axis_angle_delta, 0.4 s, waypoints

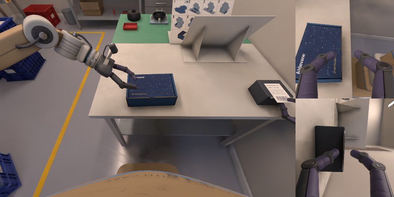R 399 -622 876, 96 29 1, -1 0 100, 22, tips 0 -20 146, 0 19 147. L 433 55 979, -8 -79 -61, -98 -4 18, 38, tips 0 28 146, 0 -27 147. Base. Head 0 54. Camera 95 -2 1340, 58 0 -82, 0 -100 0

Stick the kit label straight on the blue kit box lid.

right position: 0.8 0.2 0.0; rotation: 0.24 0.96 0.16 0.3; gripper: 0.5; thumb: 0.0 1.0 0.0; index: 0.0 -0.8 0.0
left position: 0.0 0.0 0.0; gripper: 3.8; thumb: 0.0 0.0 0.0; index: 0.0 0.0 0.0
base: 0.0 0.0 0.0
head: -0.1 0.0
